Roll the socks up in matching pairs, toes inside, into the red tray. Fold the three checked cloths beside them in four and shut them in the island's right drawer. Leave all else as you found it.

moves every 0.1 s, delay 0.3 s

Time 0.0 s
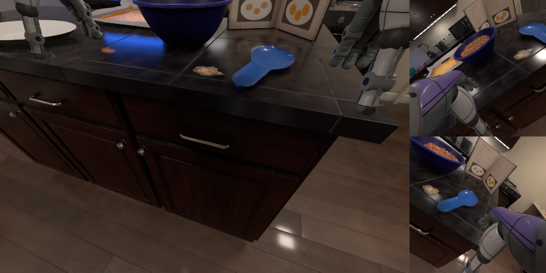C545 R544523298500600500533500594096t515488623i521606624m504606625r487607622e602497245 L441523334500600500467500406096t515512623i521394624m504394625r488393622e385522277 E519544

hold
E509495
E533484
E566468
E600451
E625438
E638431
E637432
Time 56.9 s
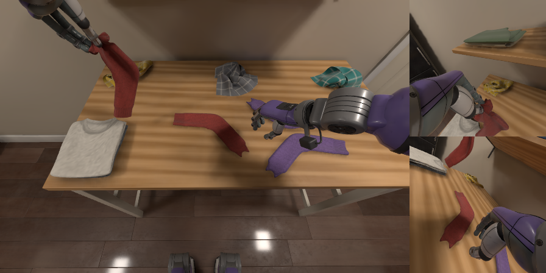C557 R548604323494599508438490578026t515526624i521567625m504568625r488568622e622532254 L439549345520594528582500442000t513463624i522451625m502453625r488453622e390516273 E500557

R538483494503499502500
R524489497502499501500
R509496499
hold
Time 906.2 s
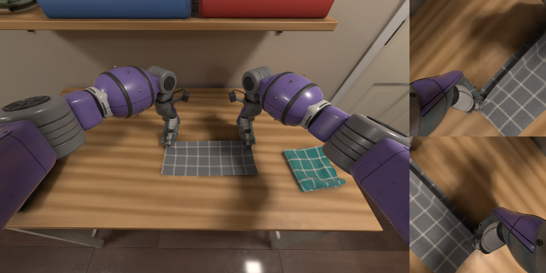C552 R539623340515570430486572568000t515540624i523551626m503546625r488546621e571562293 L469624341485570430485428432000t514454624i523446627m502453625r487453622e433555297 E500552

R501497498t501501498i499504500m500511501r499512502 L499497499t501503498i498498498m501490500r500489501
R501497499501500501500t500486500i499515500m500522502r499518500 L499497500501500500500t500520501i498487500m501480502r499480501
R501497502502500501500t500482501i499517500m501517500r500517499 L499497502502500500500t500523501i499486499m501480501r500485500
R501498505503500501500i499514499m501513499r501511499 L500497504503500499500t500519500i499488499m501487499r501492499
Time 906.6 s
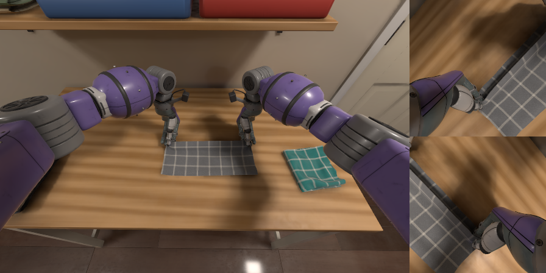C552 R539623340515570430486572568000t515541624i523553626m503550625r487552623e572562293 L469623340485570430485428432000t515454623i523444626m503450625r487448622e432554297 E500552

R500497507504500501500t500494500i499506499m501505499r501506500 L500497506504500499500t500507500i499495499m501496499r501495499
R500497507504500501500i499501500m500502500 L500497507504500499500t500501500
R500497507504500501500 L500497508504500499500
R501497508505500501500i500499500 L500496509505500499500
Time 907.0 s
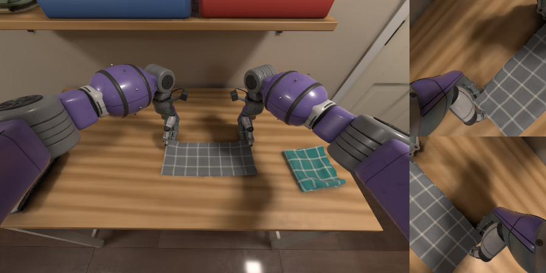C552 R539622342514573433485569571031t515524624i521570625m504569625r488569622e573562293 L468622342485573433484431429031t515477624i521430625m504430625r488433622e430554297 E500552

R501496509505500501500 L499496509505500499500
R501493509505500501500 L499494509505500499500
R501489508506500501500 L499490508507500498500e490491499
R501484507509500502500 L499484506509500498500e483489497
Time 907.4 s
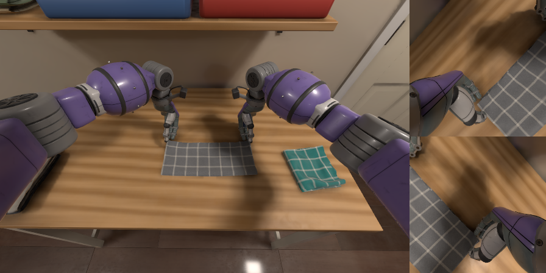C552 R539620345513577438484563576030t515524624i521569625m504569625r488570622e575561292 L468620346486577438484436425030t515476624i521430625m504431625r488430621e429553297 E500552

R500479503511500502500 L499478502511500498500
R501478498512500502500e526495490 L500477498511500497500
R501484498508500502500 L500483498508500498500
R500494499503500501500
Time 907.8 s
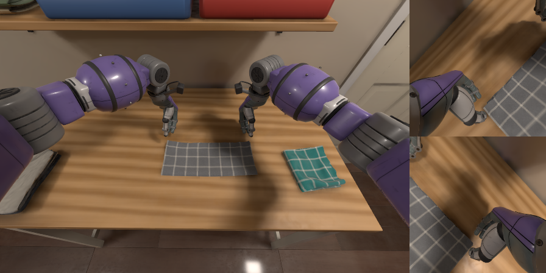C552 R540615348511584448483554583030t515524624i521569625m504569625r488570622e580560291 L468615349488584448482446417030t515476624i521430625m504431625r488430621e423549296 E500552

R499500500
hold
R502500499t500497500i500504500m500503500r500503500 L501500499500501499500t500503500i500497500m500497500r500497500
R508499495502500501500t500491500i500509500m500509500r500509500 L505500496502506498500t500509500i500492500m500491500r500491500
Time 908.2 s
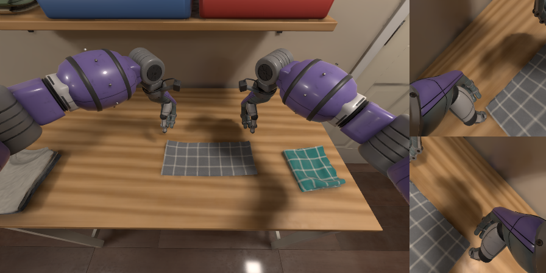C552 R540611348510588454482547587030t515524624i521569625m504569625r488570622e584559289 L468611348490588454481453414030t515476624i521430625m504431625r488430621e418548294 E500552

R515498492505501501500t500486500i500514500m500514500r500512500 L509500493503511497500t500514500i500487500m500486500r500487500
R519498490506501501500i500511500m500511500r500511500 L512499492503514496500t500517500i500484500m500484500r500485500
R520498490506501501500 L513498492503514495500t500517500i500484500m500484500r500484500
R519499490506501501500 L512499491503514495500t500511500
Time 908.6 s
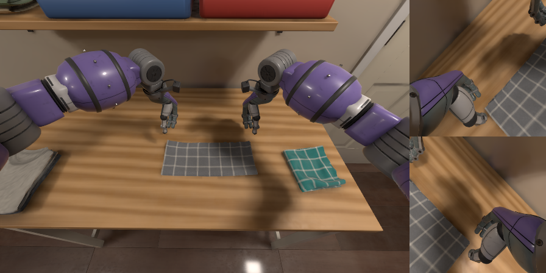C552 R543610346509590457482544588048t515516624i521578625m504578625r488578622e589559286 L470611347488589457473455415047t515484624i521422625m504421626r488421622e417548293 E500552

R519498490506500501500 L511500491504514495500
R520498489506500502500 L512499491504515495500
R520498489506501502500 L513498492504515495500
R519498490505501501500 L512499492503514496500
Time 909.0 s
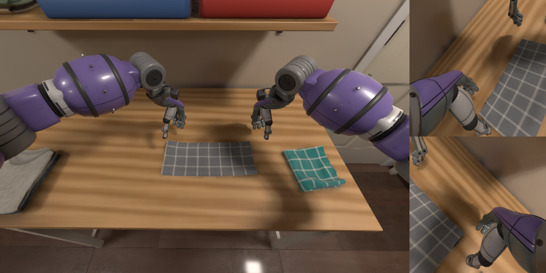C552 R551610342507594465483535592060t515510624i521584625m504584625r488585622e599559278 L475610344486592464453462420079t515500624i521406625m504406626r488406622e415550291 E500552

R518498490505501501500 L511500491503514496500
R519498490506501501500 L512500491503514495500e497500498
R519499490506500501500 L512499491503514495500
R520499490506500501500 L512498492504514495500
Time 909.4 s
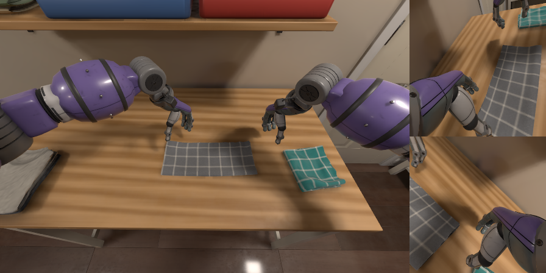C552 R559609338505596473483527595060t515509624i521584625m504584625r488585622e607558269 L480610341485595472435470430080t515501624i521406625m504406626r488406622e413551290 E500552

R520499490506501501500 L512500492504514495500
R520502489505501501500 L513504491504515495500
R521506487505501501500 L516507490503516495500
R522509487505501501500 L517509490503516495500
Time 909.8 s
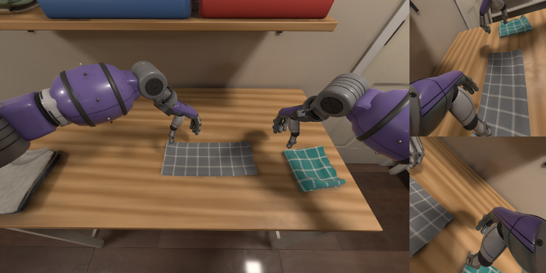C552 R567608335504598482483518597060t515509624i521584625m504584625r488585622e615555259 L485610338487597480420478444080t515501624i521406625m504406626r488406622e412552289 E500552

R522509487504501501500 L517509491504516495500
R521509487504501501500 L516510490504516495500
R521509487505501501500 L517509490504516495500
R522509487505502501500 L517509490504517495500
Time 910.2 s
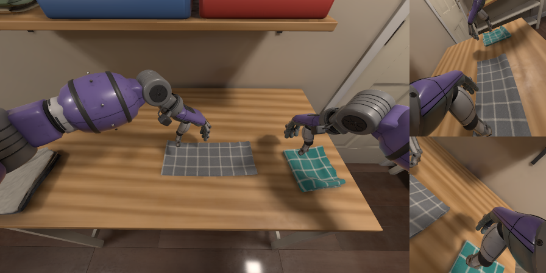C552 R576611330502599489484511598060t515509624i521584625m504584625r488585622e620550249 L492613334491599488408487463080t515501624i521406625m504406626r488406622e414556289 E500552

R523509487505502501500 L517509490504517494500
R523509487505501501500 L517510490504516494500
R521509488504501501500 L516509491504515495500
R512505492 L509506495503509497500e505503502
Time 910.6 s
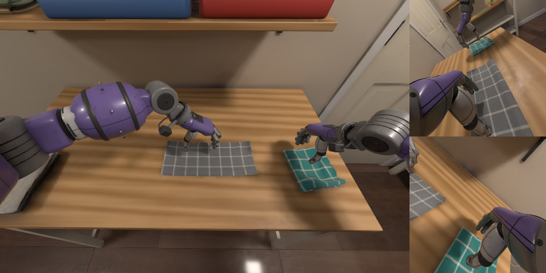C552 R585615325501600496487504599060t515509624i521584625m504584625r488585622e624544240 L499617330496600496401496486080t515501624i521406625m504406626r488406622e417560289 E500552

R505502497501500500500 L504502498501504499500
L500500500
hold
R500501500
